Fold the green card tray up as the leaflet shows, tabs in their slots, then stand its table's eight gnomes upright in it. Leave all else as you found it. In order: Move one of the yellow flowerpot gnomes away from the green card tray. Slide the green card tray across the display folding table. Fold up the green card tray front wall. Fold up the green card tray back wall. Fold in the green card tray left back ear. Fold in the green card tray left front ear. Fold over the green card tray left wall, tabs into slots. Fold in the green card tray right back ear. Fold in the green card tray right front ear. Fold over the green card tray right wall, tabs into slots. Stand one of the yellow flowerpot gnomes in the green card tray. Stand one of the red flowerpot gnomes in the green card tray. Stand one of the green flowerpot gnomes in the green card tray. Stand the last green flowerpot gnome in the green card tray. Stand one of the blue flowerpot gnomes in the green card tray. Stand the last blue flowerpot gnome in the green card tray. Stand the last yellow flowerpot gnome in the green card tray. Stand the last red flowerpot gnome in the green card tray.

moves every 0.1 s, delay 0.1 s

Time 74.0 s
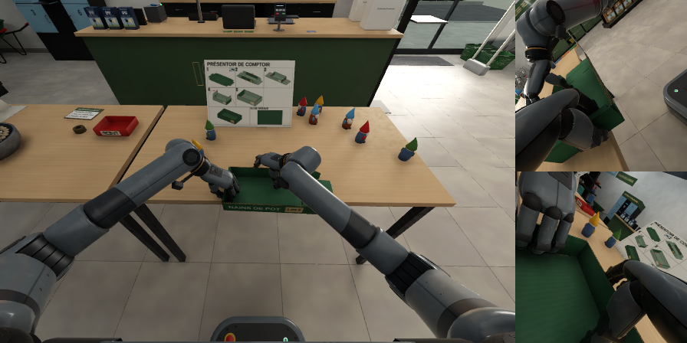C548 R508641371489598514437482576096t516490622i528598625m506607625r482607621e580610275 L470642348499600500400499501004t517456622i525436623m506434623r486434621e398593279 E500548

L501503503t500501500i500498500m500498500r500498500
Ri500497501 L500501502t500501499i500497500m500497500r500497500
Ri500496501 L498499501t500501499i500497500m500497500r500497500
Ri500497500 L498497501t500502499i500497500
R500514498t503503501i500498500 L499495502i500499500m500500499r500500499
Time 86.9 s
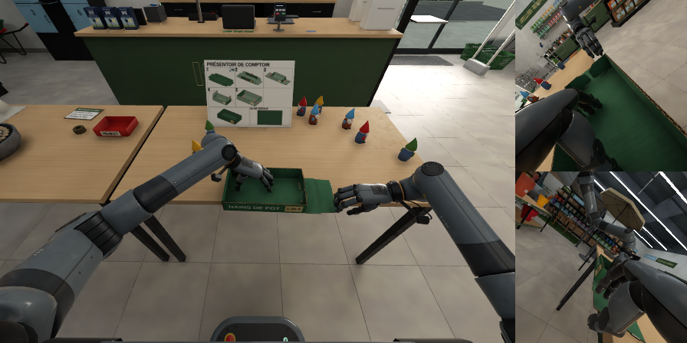C548 R573640333447585505416447507036t517521624i526573625m506573624r485573621e609600248 L495643359503600502400503497096t517510622i529394623m506393625r482393621e415595291 E500548

R506503499 Lt500497500
R500501502499499500500
Lt501497501
R500502502
hold
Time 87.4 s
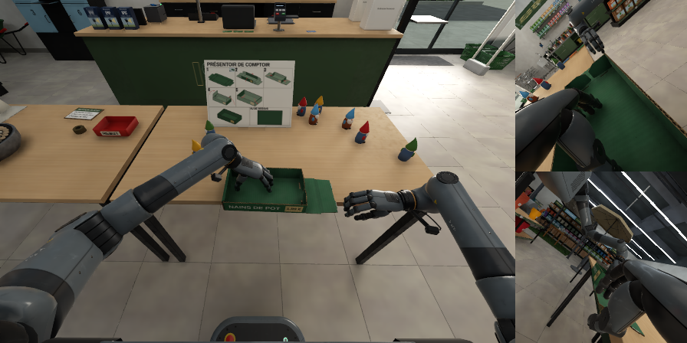C548 R578641331438578506422438506036t517521624i526573625m506573624r485573621e608601248 L495643359503600502400503497096t517510622i529394623m506393625r482393621e415595291 E500548

hold
R501503503
Lm500497500
hold
hold
hold
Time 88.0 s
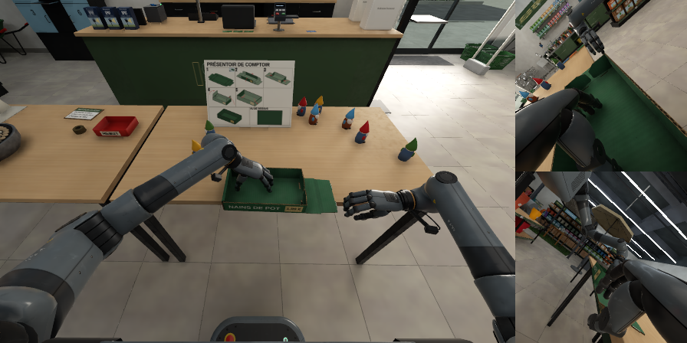C548 R578642331438579505422438507036t517521624i526573625m506573624r485573621e608601248 L495643359503600502400503497096t517510622i529394623m506393624r482393621e415595291 E500548

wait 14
Lt500497501
hold
hold
hold
Lt500498500
hold
hold
hold
Lm500498501
R500509502
R497523504 L501513499
R495534504
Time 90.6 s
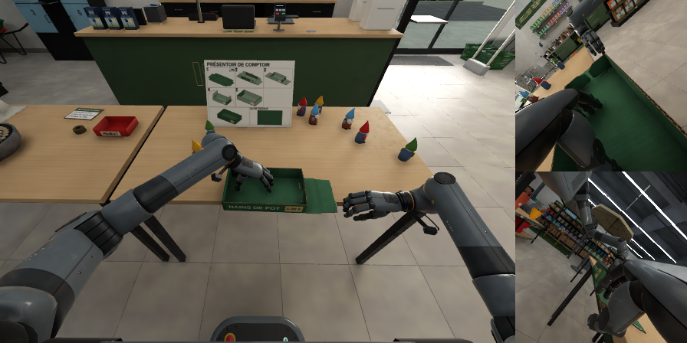C548 R578644331438579505422438507036t517521624i526573625m506573624r485573621e608601249 L495643359503600502400503497096t517510622i529394623m506393624r482393621e415595292 E500548

R494536504
R492529503501498500500
R486517504503495499500
R485502504505493499500
R488489505506492499500m500505502 L499514499t501498500
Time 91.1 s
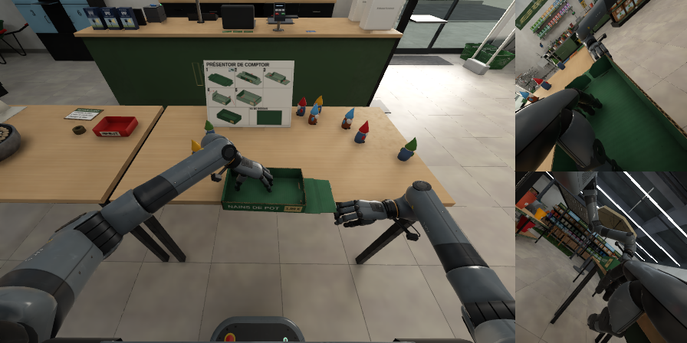C548 R574657332438578505422438501034t517521624i526573625m506569623r485572621e602605255 L495643359503600502400503497096t517510622i529394623m506395625r482393621e414595291 E500548

R490480506505492498500m500506502 Lm500494500
R489476506504493498500m500506502 L498514498m500493500
R487476505503494498500m500506501r500504500 L498514498497500503500m500493500
R488476505m500504500r500502500
R488477509e506495500 L499514498m500494500
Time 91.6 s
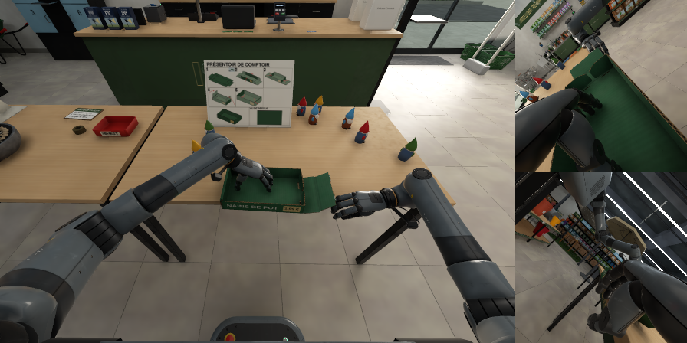C548 R569646334438578505422439487037t517520624i526573625m506575626r485574621e603604255 L495643359502600502400503497096t516508622i529394623m506394625r482393621e415595292 E500548

R487478516r500499500 L500514498t502500500
R490483518500501499500m500500499
R494492512 L500514498t503500500m500494500
Rm500499500
hold
